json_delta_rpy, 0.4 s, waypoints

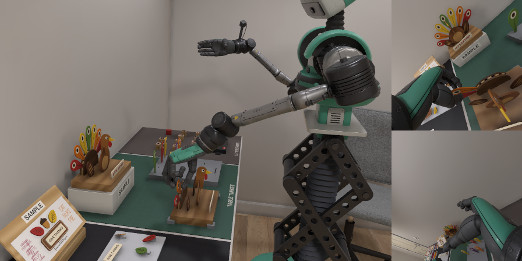R 471 -200 458, 16 99 -1, 99 -16 -5, 96, tips 15 -12 123, 21 106 124, 4 106 125, -13 107 122, -28 104 102. L 432 466 118, 7 9 -99, -99 -10 -8, 14, tips 15 -32 125, 24 -61 126, 6 -61 125, -10 -39 65, -21 -40 58. Base. Camera 202 1407 589, 19 -93 -30, -98 -21 5

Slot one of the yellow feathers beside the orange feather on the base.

{"right": {"position": {"x": 0.2, "y": 0.0, "z": 0.6}}, "left": {"position": {"x": -0.8, "y": 0.7, "z": 16.2}, "thumb": {"thumb_x": 0.0, "thumb_y": 0.1, "thumb_z": 0.0}, "index": {"index_x": 0.0, "index_y": -0.1, "index_z": 0.0}, "middle": {"middle_x": 0.0, "middle_y": -0.1, "middle_z": 0.0}, "ring": {"ring_x": 0.0, "ring_y": -0.5, "ring_z": 0.4}, "little": {"little_x": 0.2, "little_y": 1.0, "little_z": 1.3}}, "base": {"forward": 0.3, "left": -0.2, "turn_left": 0.0}}
